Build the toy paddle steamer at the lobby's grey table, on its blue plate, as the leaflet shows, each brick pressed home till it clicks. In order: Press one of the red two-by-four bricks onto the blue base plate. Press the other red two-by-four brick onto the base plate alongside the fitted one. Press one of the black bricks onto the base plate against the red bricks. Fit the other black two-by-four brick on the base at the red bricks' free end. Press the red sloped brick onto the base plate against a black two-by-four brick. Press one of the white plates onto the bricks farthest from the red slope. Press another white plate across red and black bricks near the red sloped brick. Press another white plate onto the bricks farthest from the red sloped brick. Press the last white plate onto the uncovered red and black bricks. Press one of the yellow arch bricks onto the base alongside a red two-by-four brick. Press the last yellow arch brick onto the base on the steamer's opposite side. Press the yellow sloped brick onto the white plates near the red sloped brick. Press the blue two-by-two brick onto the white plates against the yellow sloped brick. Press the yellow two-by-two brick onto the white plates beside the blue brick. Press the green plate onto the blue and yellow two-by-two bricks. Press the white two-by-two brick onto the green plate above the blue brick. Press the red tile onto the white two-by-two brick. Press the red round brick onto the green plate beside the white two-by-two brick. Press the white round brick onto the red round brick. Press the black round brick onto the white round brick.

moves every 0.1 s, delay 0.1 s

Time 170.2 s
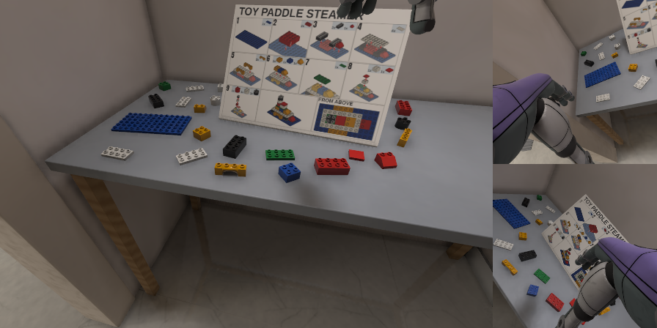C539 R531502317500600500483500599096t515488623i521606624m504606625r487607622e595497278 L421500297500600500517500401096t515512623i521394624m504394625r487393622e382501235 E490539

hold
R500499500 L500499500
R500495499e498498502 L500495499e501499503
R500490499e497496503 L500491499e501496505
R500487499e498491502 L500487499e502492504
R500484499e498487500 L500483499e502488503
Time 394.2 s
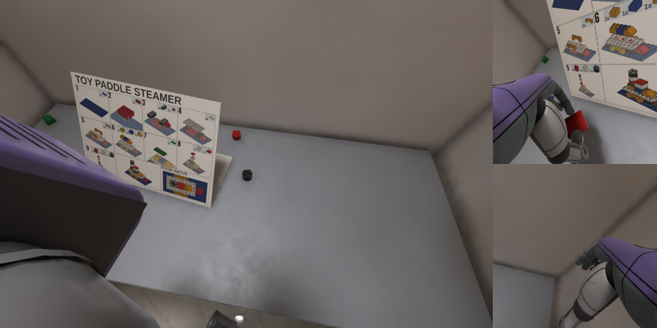C555 R593499300500600500550500587096t515488623i521606624m504606625r487607622e608499227 L391628323500600500560500420016t517475607i518433608m507456564r490458556e380546240 E530555

L436493515500472500500e500506516
L435494515500472501500e499504521
L436494515500474501500e499503526
L435494515500476501500e500503530
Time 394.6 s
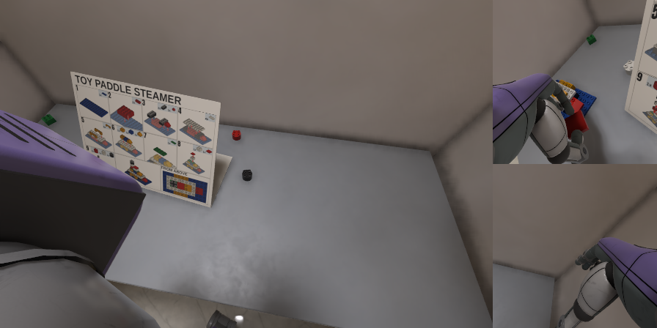C555 R593499300500600500550500587096t515488623i521606624m504606625r487607622e608499227 L363626330501600500588499452016t517475607i518433608m507456564r490458556e380548246 E530555

L436494515500478501500e501502536
L437495515500479501500e503500541
L444499514500483502500e505499545
L453503511500486502500
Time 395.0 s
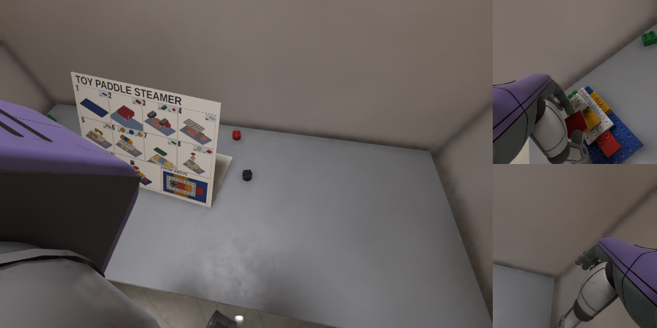C555 R593499300500600500550500587096t515488623i521606624m504606625r487607622e608499227 L335624336502600500598498482016t517475607i518433608m507456564r490458556e380549261 E530555

L470508507500492501500
L484512504500496501500
L494509501
L498503501
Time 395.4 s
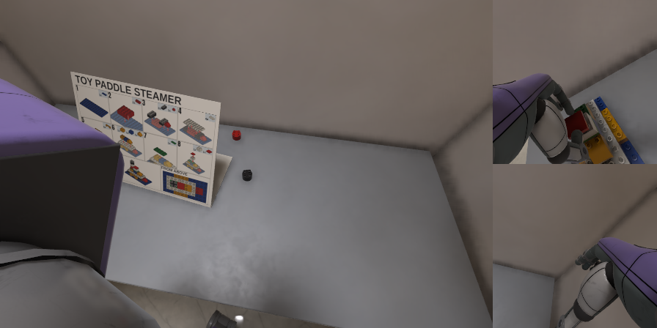C555 R593499300500600500550500587096t515488623i521606624m504606625r487607622e608499227 L324627338501600500600499494016t517475607i518433608m507456564r490458556e384551275 E530555

L500501500500500501500
hold
L500500500
hold
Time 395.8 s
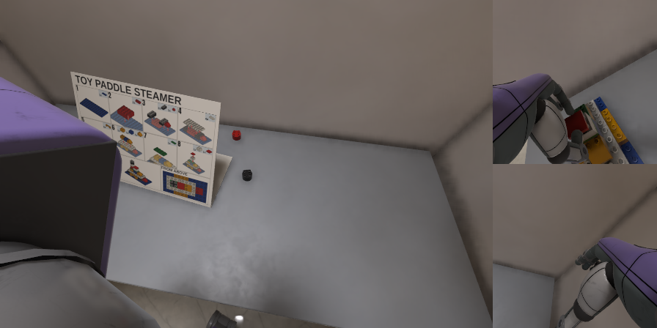C555 R593499300500600500550500587096t515488623i521606624m504606625r487607622e608499227 L324628338500600500600500494016t517475607i518433608m507456564r490458556e385551276 E530555

L499502500504500501500
L499504500507499501500
L499505499
L499503500502500500500
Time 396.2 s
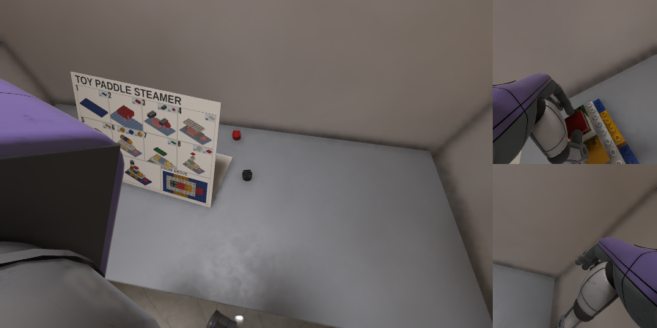C555 R593499300500600500550500587096t515488623i521606624m504606625r487607622e608499227 L324629339499600505600501494016t517475607i518433608m507456564r490458556e384552274 E530555

L500502500
L500502500
hold
hold
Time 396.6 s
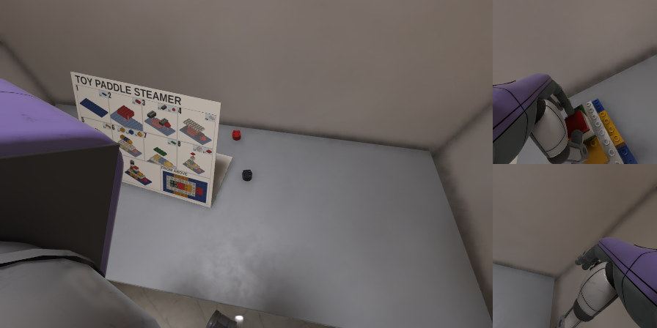C555 R593499300500600500550500587096t515488623i521606624m504606625r487607622e608499227 L324630339499600507600501494016t517475607i518433608m507456564r490458556e384553273 E530555

hold
Lt499490496i502513495m500499499
L500502500i502513494r500499500
L500504500t499489495i502514494
L500506499t500489495
L500508499i502513494
L500510499
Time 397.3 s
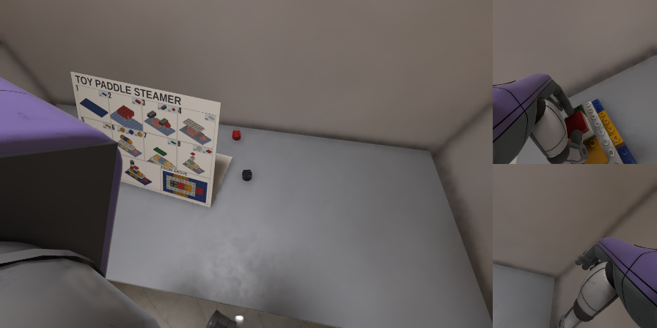C555 R593499300500600500550500587096t515488623i521606624m504606625r487607622e607499227 L324630339499600507600501494016t517475607i517433608m507455563r490457556e385553274 E530555

hold
L500507498
hold
hold
L500503499t500495498i501507498
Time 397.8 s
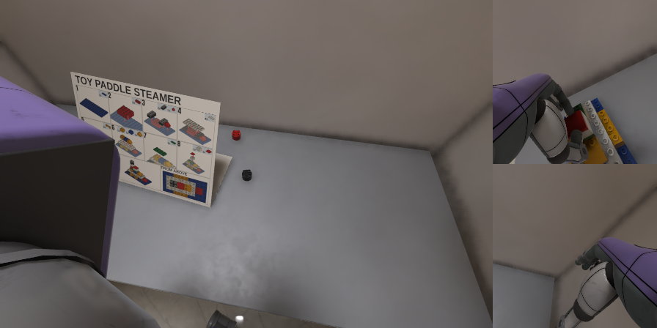C555 R593500300500600500550500587096t515488623i521606624m504606625r487607622e607499227 L323631339499600508600501494016t517475606i517433607m507455563r490457556e385554274 E530555

L500500500t500500501i500501500
L501499500t500501500i500499500
Lt500502500i500498500
Lt500503500i500497500
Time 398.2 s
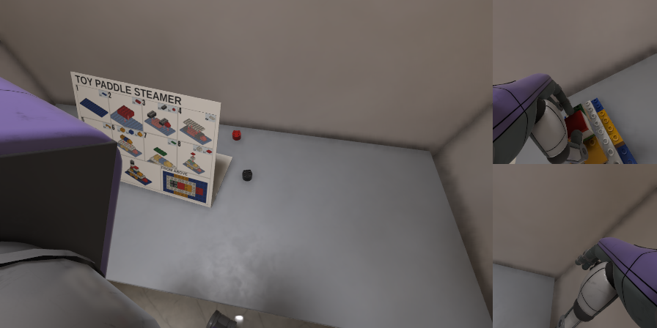C555 R593499300500600500550500587096t515488623i521606624m504606625r487607622e608499227 L324630339499600507600501494017t517475607i517432608m507455563r490457556e385553274 E530555

L500499500t499506500i499494500m500501503r500501503
L500492500t499507500i499492500m500502507r500503506
L500485500t499505500m500502507r500503507
L499483500m500501507r500502506
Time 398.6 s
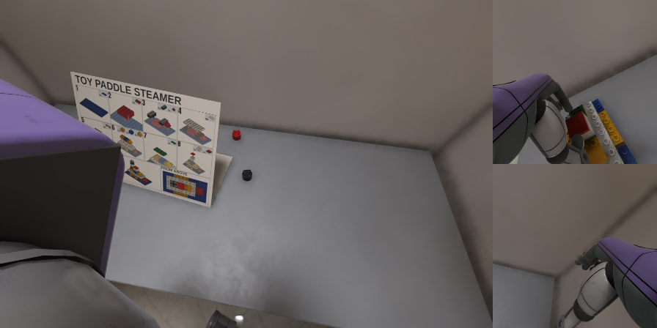C555 R593499300500600500550500587096t515488623i521606624m504606625r487607622e608499227 L324629339499600507600501494025t516481607i516426608m507456566r490458559e384553273 E530555

L500486500t500501500m500500505r500500504
L500492500r500500503
hold
L500500500
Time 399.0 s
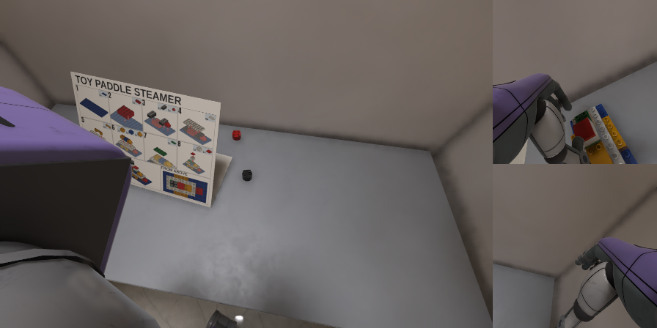C555 R593499300500600500550500587096t515488623i521606624m504606625r487607622e608499227 L324623339499600507600501494029t516484607i516423608m507457573r490460565e382550271 E530555

hold
Lm500500501
Le502508500
Le507520497
L500500500e510525498
Le512525501
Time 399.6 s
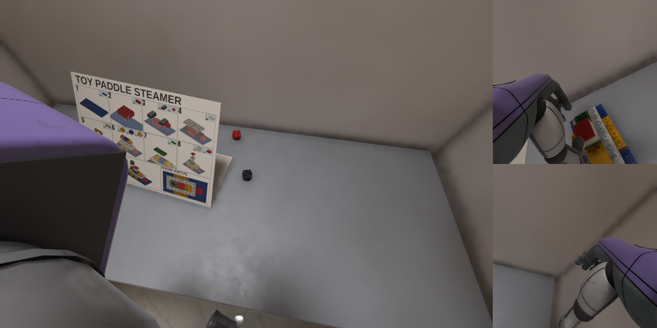C555 R593499300500600500550500587096t515488623i521606624m504606625r487607622e608499227 L324623339500600507600501494029t516484607i516423608m507457574r490460566e384554270 E530555

Le514525502
Le514523505
Le515521507
L499500500e517520510
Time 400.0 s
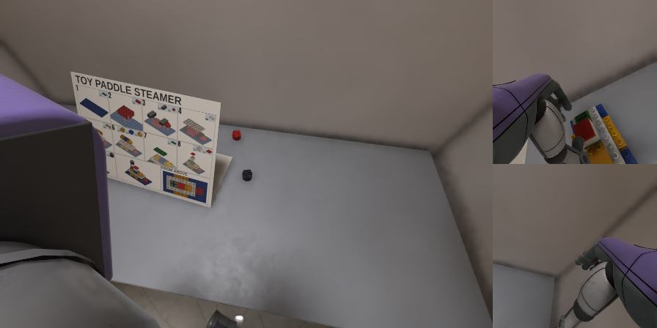C555 R593500300500600500550500587096t515488623i521606624m504606625r487607622e608499227 L324623339500600507600501494029t516484607i516423608m507457574r490460566e390564271 E530555

Le515516510
L500500500
hold
hold
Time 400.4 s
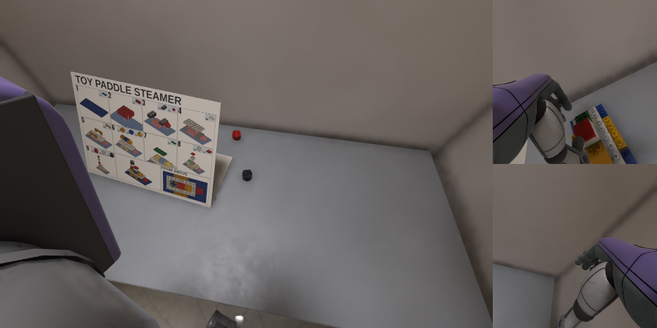C555 R593499300500600500550500587096t515488623i521606624m504606625r487607622e608499227 L324623339500600507600500494029t516484607i516423608m507457574r490460566e395570274 E530555

hold
hold
L507492503500501500500
L515482507500502500500
L525475512501504499500
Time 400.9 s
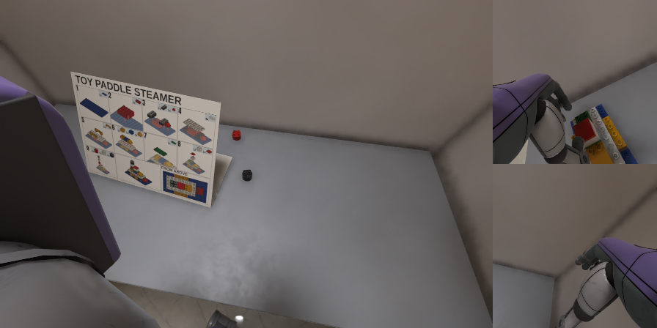C555 R593499300500600500550500587096t515488623i521606624m504606625r487607622e608499227 L324623339500600507600501494029t516484607i516423608m507457574r490460566e395571273 E530555

L534471516502505498500
L542468518503507498500
L548466520503508498500
L552466522503509497500
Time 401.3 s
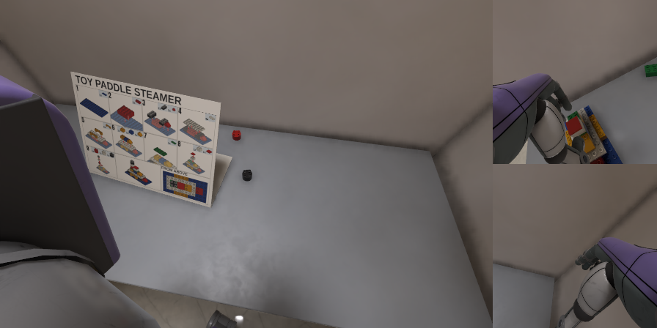C555 R593499300500600500550500587096t515488623i521606624m504606625r487607622e608499227 L339610346502599510599500486029t516484607i516423608m507457574r490460566e397574271 E530555

L554468523504510496500
L554470522504510496500
L553471522504509496500
L554472522504508496500
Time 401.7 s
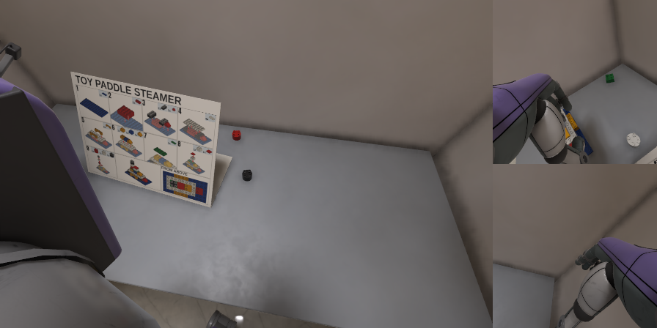C555 R593499300500600500550500587096t515488623i521606624m504606625r487607622e608499227 L362596355507599515596497473029t516484607i516423608m507457574r490460566e400576273 E530555

L556474522504508496500
L557476522504508495500e506496520
L557477521504507495500
L559479521505505496500
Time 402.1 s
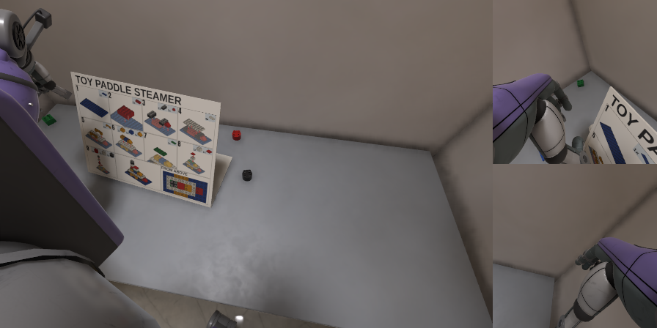C555 R593499300500600500550500587096t515488623i521606624m504606625r487607622e608499227 L383585363513597519593495463029t516484607i516423608m507457574r490460566e403575280 E530555

L560482521505504496500
L560484520505503496500
L560487519505501496500
L561492518505499497500
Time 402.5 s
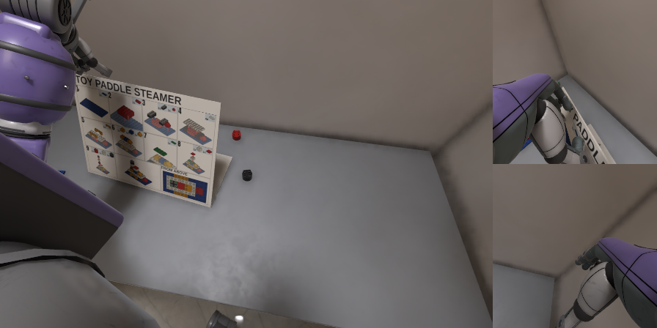C555 R593499300500600500550500587096t515488623i521606624m504606625r487607622e608499227 L412576374521594526589493455029t516484607i516423608m507457574r490460566e409574291 E530555

L562495518505498497500
L563500517506497497500
L562506515506496498500
L562514513506494498500e539507513
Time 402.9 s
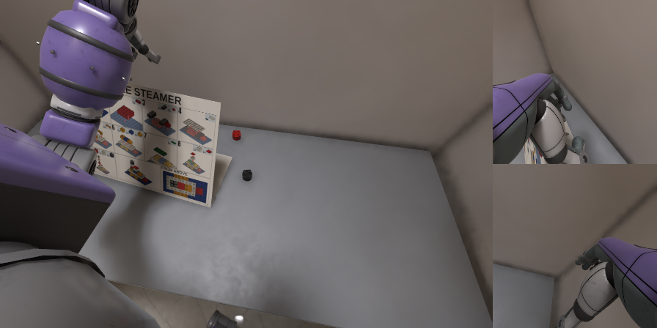C555 R593499300500600500550500587096t515488623i521606624m504606625r487607622e608499227 L439573381523591534590493458029t516484607i516423608m507457574r490460566e422574302 E530555

L562520511506493498500
L557528508506493499500
L554537504506492500500
L547545501506491500500
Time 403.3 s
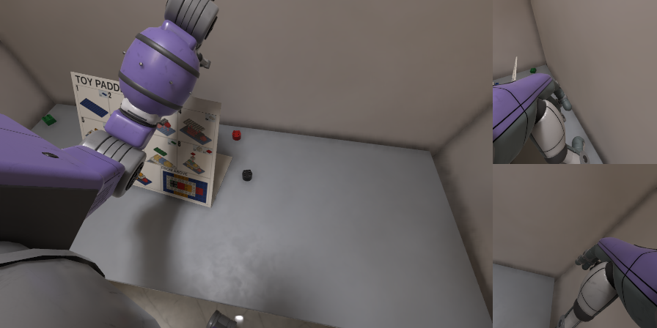C555 R593499300500600500550500587096t515488623i521606624m504606625r487607622e608499227 L465582387521588544594494467029t516484607i516423608m507457574r490460566e440578306 E530555

L541553498505490500500e532515487
L532557495505491500500e525514485
L525560492505491501500e523513483
L519563489505491501500e522512482
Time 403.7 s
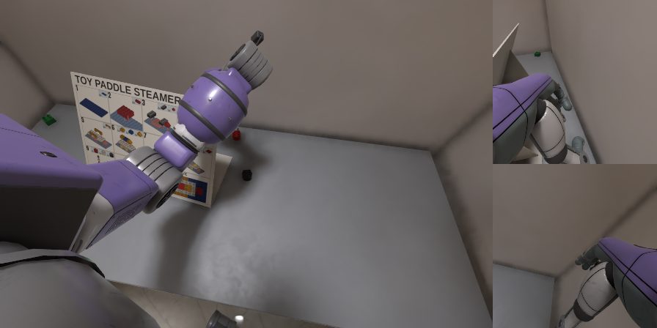C555 R593499300500600500550500587096t515488623i521606624m504606625r487607622e608499227 L483603387513584553598497480029t516484607i516423608m507457574r490460566e455584301 E530555

L513561489505491501500e520509484
L507556489503493500500e517506488
L502546490502494500500e513503491
L500535491502496500500
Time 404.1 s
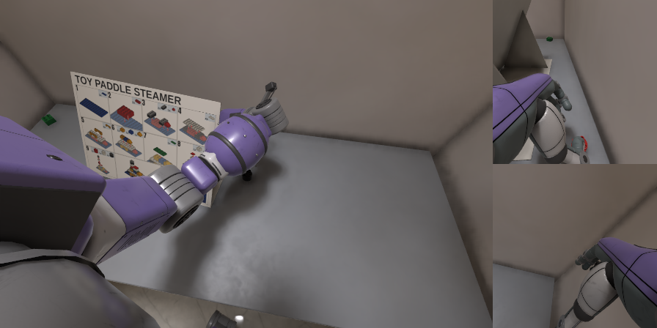C555 R593499300500600500550500587096t515488623i521606624m504606625r487607622e608499227 L489629382505580559600500492029t516484607i516423608m507457574r490460566e464588295 E530555

L500522494501498500500
L499511497
L499504499500499500500
hold
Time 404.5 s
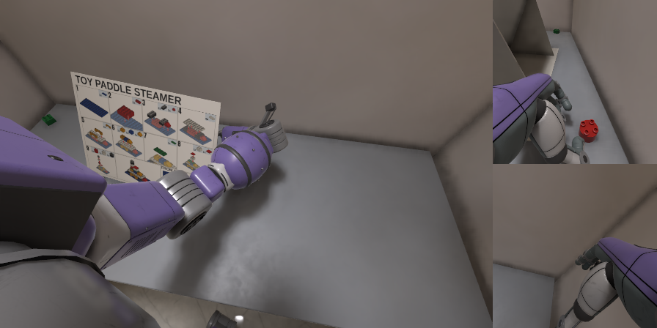C555 R593499300500600500550500587096t515488623i521606624m504606625r487607622e608499227 L489640380502579561600500496029t516484607i516423608m507457574r490460566e467589293 E530555

hold
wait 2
L500499501
hold
hold
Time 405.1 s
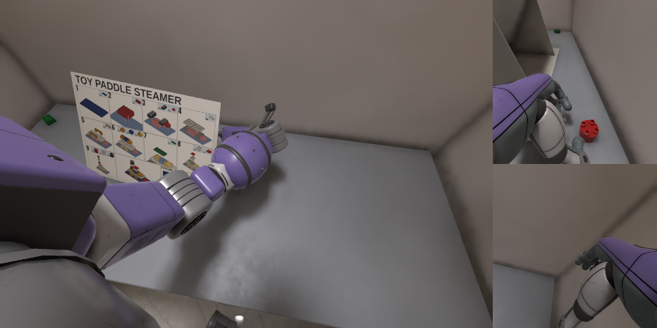C555 R593499300500600500550500587096t515488623i521606624m504606625r487607622e608499227 L489640380502579561600500497029t516484607i516423608m507457574r490460566e467589293 E530555

hold
L500512510t501495500i501505500
L501524519501501500500
L501522517i501505500
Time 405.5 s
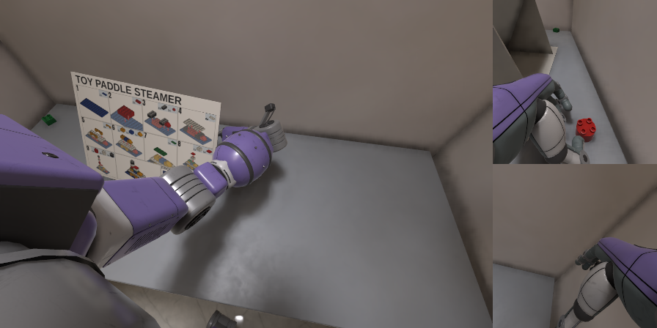C555 R593499300500600500550500587096t515488623i521606624m504606625r487607622e608499227 L489642382502579561600500497028t516483607i516424608m507457574r490460566e469588295 E530555

L501513510t500497500i500505500
L500505504i500505500
Lt500498500i500505500
Lt501498500i501505500
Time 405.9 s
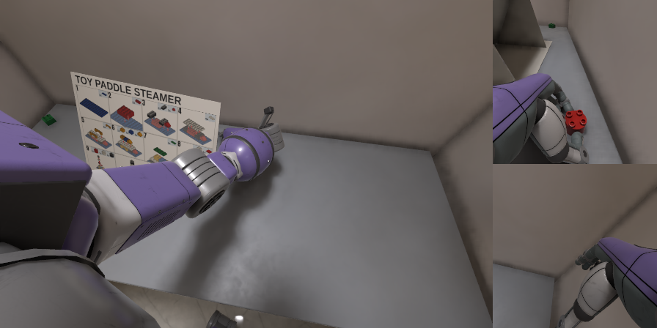C555 R593499300500600500550500587096t515488623i521606624m504606625r487607622e608499227 L489648387502579562600500496019t516478607i517431608m507457574r490460566e475582299 E530555

Lt501496500i501505500
Lt500499499i500502499
Lt500494497i501505497m500500497r500500498
Lt500490496i501509495r500500497
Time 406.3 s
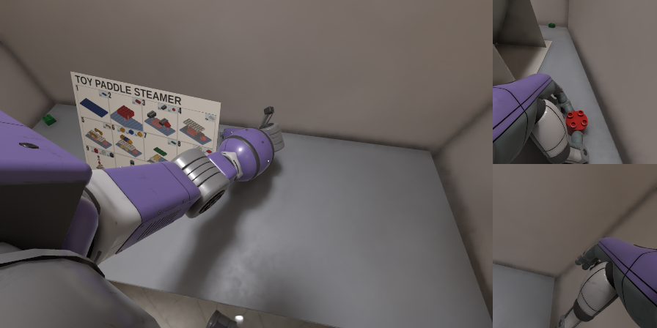C555 R593499300500600500550500587096t515488623i521606624m504606625r487607622e608499227 L489648387502579562600500496016t517477607i518434608m507457574r490460566e475582299 E530555

Lm500500497
Lt500489496i502512495m500500497r500500497
Lm500500497r500500497
L500498500m500500497
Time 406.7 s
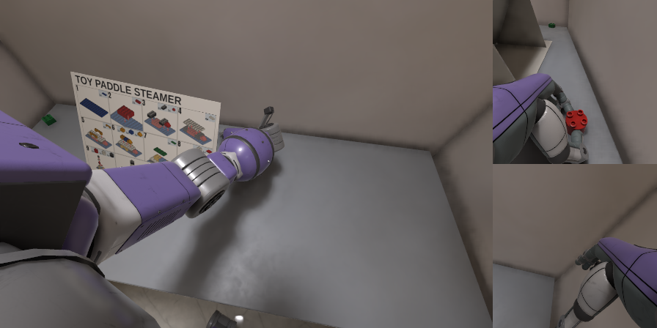C555 R593499300500600500550500587096t515488623i521606624m504606625r487607622e608499227 L489649387502579562600500496015t517475607i517434608m507457570r490460562e475582299 E530555

L500490500m500500497r500500497
L500481500
L500469500m500500497r500499497
L500458500
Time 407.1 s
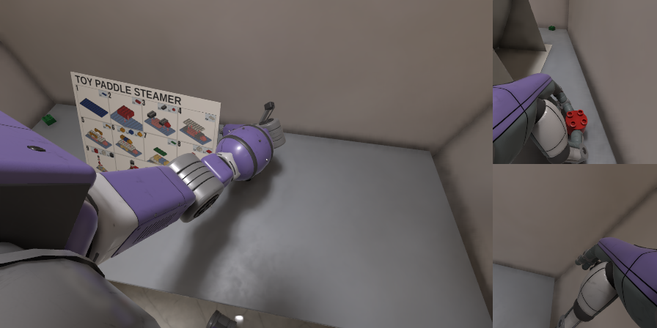C555 R593499300500600500550500587096t515488623i521606624m504606625r487607622e608499227 L489642386502579562600500496015t517475607i517434608m507457567r490460559e473584298 E530555

L500452500m500500497
L500446500m500499498r500499499e487500504
L500445500e490496508
L500442501e494493510
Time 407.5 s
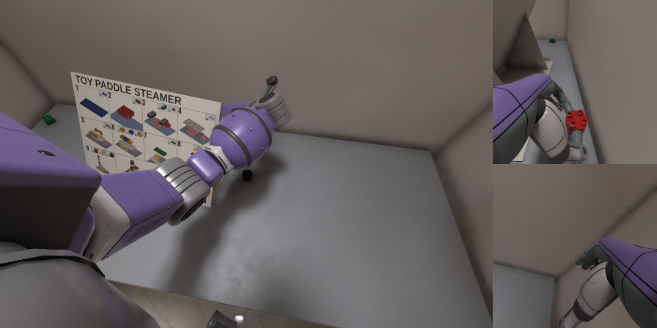C555 R593499300500600500550500587096t515488623i521606624m504606625r487607622e608499227 L489621386503579562600500496015t517475607i517434608m507456564r490458557e466586298 E530555

L500444501m500499499r499499499e499491512
L501443501e501489514
L501444500e507488512
L500445500e512488511
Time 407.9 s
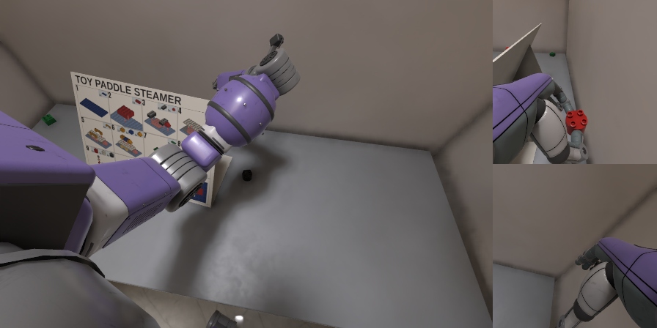C555 R593499300500600500550500587096t515488623i521606624m504606625r487607622e608499227 L489596386503579562600500496016t517475607i517434608m507455563r489457556e465582302 E530555

L500452500
L500459500
L500470501e511490506
L500481501e513495501
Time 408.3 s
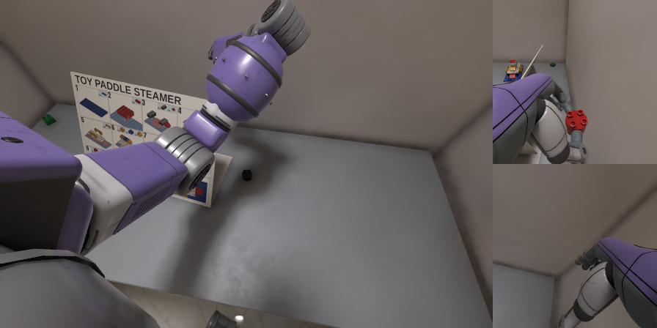C555 R593499300500600500550500587096t515488623i521606624m504606625r487607622e608499227 L489576386503579562600500496016t517475607i517434608m507455562r489457556e469577307 E530555

L501491500e508498499
hold
hold
hold
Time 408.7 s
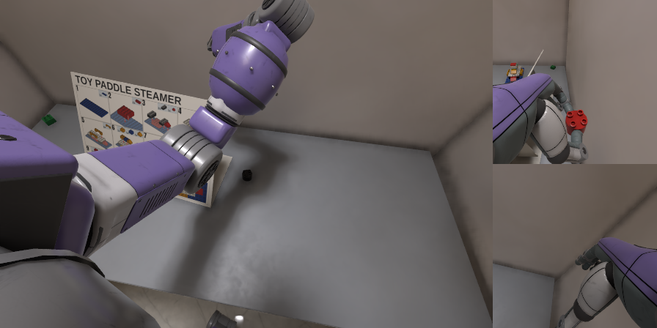C555 R593499300500600500550500587096t515488623i521606624m504606625r487607622e608499227 L489573386503579562600500496016t517475607i517434608m507455562r489457556e472575308 E530555

hold
hold
B500502503
B499507511
B497514523
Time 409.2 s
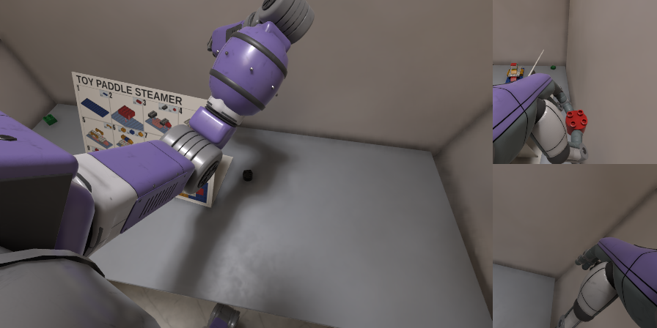C555 R593500300500600500550500587096t515488623i521606624m504606625r487607622e608499227 L489573386502579562600500496016t517475607i517434608m507455562r489457556e472576308 E530555

B496521534
B495527543
L498500501 B494531550
B493532553
